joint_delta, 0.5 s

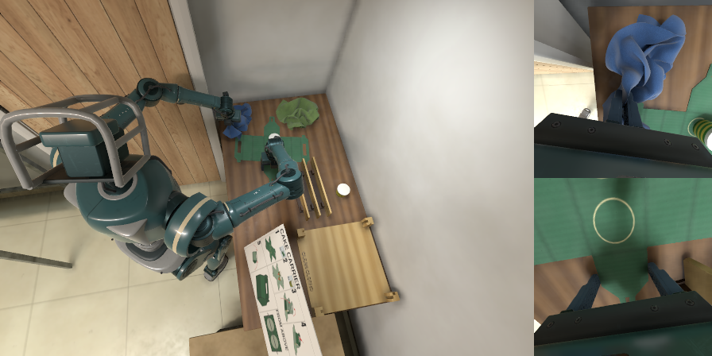R joints 85 32 -122 76 -85 56 8, 513 -228 12, -1 -1 -100, 57 -82 0, 84. L joints 89 3 -124 58 -89 60 -96, 598 66 71, 24 13 -96, 42 -91 -2, 5. Torso joints 427. Base. Camera -24 -460 1179, 37 18 -91, 51 -86 4

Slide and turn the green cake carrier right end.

R500500500499500500500490 L471489495472491485496495 B500500500
